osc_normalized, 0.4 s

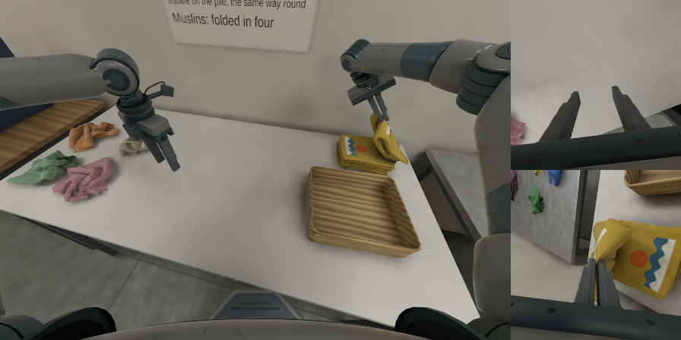R 716 -485 212, -18 -65 -74, 17 71 -68, 5. L 509 273 188, 0 0 -100, -51 -86 0, 58. Base. Head 0 49. Camera 134 0 581, 66 0 -75, 0 -100 0

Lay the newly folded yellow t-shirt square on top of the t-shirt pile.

[0.024, 0.107, -0.099, -0.035, 0.016, -0.005, 0.89, 0.000, 0.000, 0.000, 0.000, 0.000, 0.000, 0.09, 0.000, 0.000, 0.000, 0.000, 0.000]
